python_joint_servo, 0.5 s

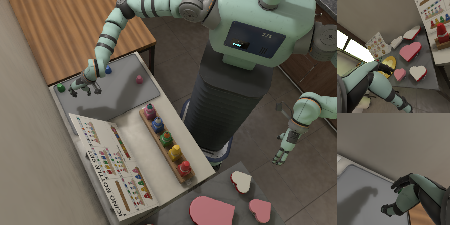R joints -8 68 -4 93 53 -80 104, 342 -621 97, 0 1 -100, 37 -93 -1, 45, tips 13 10 105, 18 68 105, 3 68 106. L joints 71 79 -80 143 68 -87 117, 374 209 245, 0 0 -100, -100 0 0, 81, tips 13 10 103, 18 -89 104, 3 -90 105. Torso joints 343. Base. Camera 800 -135 1137, -44 -8 -90, -31 95 7
right.servo_j([-0.146, 1.189, -0.062, 1.628, 0.930, -1.405, 1.821])
right.gripper.move(0.045)
right.move_thumb(0.013, 0.010, 0.105)
right.move_index(0.018, 0.068, 0.105)
right.move_middle(0.003, 0.068, 0.106)
left.servo_j([1.247, 1.371, -1.393, 2.494, 1.181, -1.521, 2.037])
left.gripper.move(0.081)
left.move_thumb(0.013, 0.010, 0.103)
left.move_index(0.018, -0.089, 0.104)
left.move_middle(0.003, -0.090, 0.105)
torso.move(0.343)
base.move(0.000, 0.000, 0.000)

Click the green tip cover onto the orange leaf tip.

right.servo_j([0.021, 1.143, -0.065, 1.125, 0.920, -1.301, 1.723])
right.move_thumb(0.013, 0.011, 0.105)
right.move_middle(0.003, 0.068, 0.105)
